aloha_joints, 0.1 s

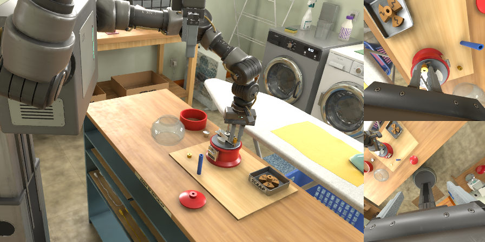R joints 160 9 -124 114 -40 56 -161, 379 -77 579, 0 0 -100, 0 -100 0, 110. L joints 88 13 -125 59 -60 14 45, 631 230 132, 0 5 -100, -99 10 0, 17. Torso joints 869. Base. Camera 283 -896 828, 11 87 -49, 99 -7 8
[1.542, 0.221, -2.188, 1.037, -1.042, 0.243, 0.794, 0.15, 2.801, 0.158, -2.157, 1.983, -0.698, 0.976, -2.804, 1.00, 0.869, 0.000, 0.000, 0.000]

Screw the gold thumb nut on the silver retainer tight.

[1.527, 0.224, -2.148, 1.017, -1.076, 0.228, 0.875, 0.29, 2.801, 0.157, -2.158, 1.982, -0.698, 0.977, -2.804, 1.00, 0.869, 0.000, 0.000, 0.000]
